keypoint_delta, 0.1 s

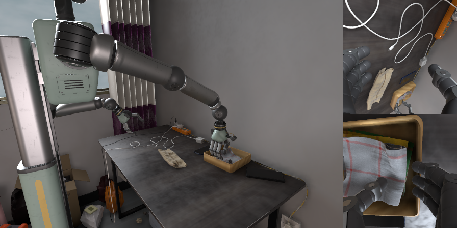R 251 455 933, 7 100 6, -79 9 -61, 38, tips 0 -29 145, 23 27 146, 0 27 146, -23 27 147. L -247 373 1223, 61 74 27, 52 -64 57, 90, tips 0 54 145, 23 -52 147, 0 -53 147, -23 -53 147. Base. Camera 1255, -1 23 97, 100 4 0

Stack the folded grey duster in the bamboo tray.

R493499494500500501493499495t500500500i500500500m500500500r500500500 L500500500503497502498503497t500500500i500499500m500500500r500500500 B500500500
